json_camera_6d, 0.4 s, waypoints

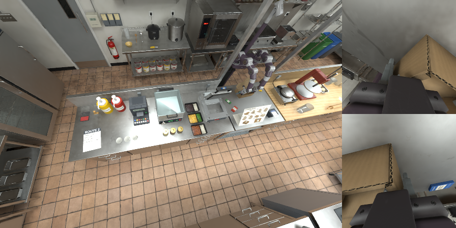R 1125 -346 1927, -18 5 98, -97 18 -19, 23. L 1356 -403 1969, -6 0 100, -81 59 -5, 29. Base. Camera 1540, 6 -43 -90
{"right": {"position": [1.125, -0.346, 1.927], "rotation": [0.189, 0.982, -0.014, -0.966, 0.183, -0.185], "gripper": 0.023}, "left": {"position": [1.356, -0.403, 1.969], "rotation": [0.586, 0.810, 0.038, -0.808, 0.587, -0.049], "gripper": 0.029}, "base": [0.000, 0.000, 0.000]}

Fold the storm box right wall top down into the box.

{"right": {"position": [1.122, -0.351, 1.927], "rotation": [-0.097, 0.994, -0.048, -0.966, -0.105, -0.234], "gripper": 0.024}, "left": {"position": [1.356, -0.404, 1.971], "rotation": [0.595, 0.802, 0.053, -0.802, 0.597, -0.028], "gripper": 0.025}, "base": [0.000, 0.000, 0.000]}
